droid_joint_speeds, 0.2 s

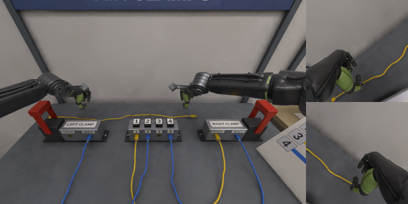R joints 108 28 -123 79 72 -43 62, 657 -157 107, 8 0 -100, 100 6 8, 15, tips 17 26 106, 17 68 108, 6 43 75, -10 40 67, -22 39 59. L joints 96 53 -101 77 76 -46 29, 643 337 110, 8 -1 -100, -100 6 -8, 15, tips 17 -26 106, 17 -68 108, 6 -43 74, -10 -40 66, -21 -39 60. Torso joints 371. Base. Head 0 37. Camera 111 1 533, 79 0 -61, 0 -100 0

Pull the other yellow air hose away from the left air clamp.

[-0.28, -0.15, -0.17, -0.17, -0.27, 0.27, 0.29, 0.85, 0.000, 0.000, 0.000, 0.000, 0.000, 0.000, 0.000, 0.000, 0.000, 0.000, 0.000, 0.000, 0.000, 0.000, 0.000, -0.32, -0.12, -0.08, -0.18, -0.15, 0.35, 0.10, 0.85, 0.000, 0.000, 0.000, 0.000, 0.000, 0.000, 0.000, 0.000, 0.000, 0.000, 0.000, 0.000, 0.000, 0.000, 0.000, -0.007, 0.000, 0.000, 0.00, 0.00, 0.00]
